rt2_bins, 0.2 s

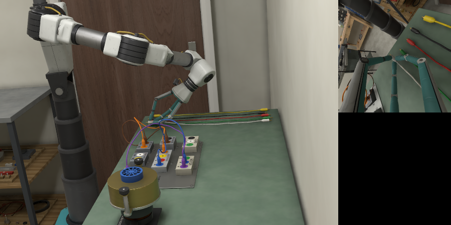R 393 -129 34, -77 3 -64, 64 -3 -77, 10, tips 0 -15 200, 9 3 198, -8 4 198. Base. Camera 516 -1955 664, -3 95 -31, 99 0 -11

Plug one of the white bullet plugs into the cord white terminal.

0 128 128 128 128 128 128 255 128 128 128 128 128 128 128 128 128 128 128 128
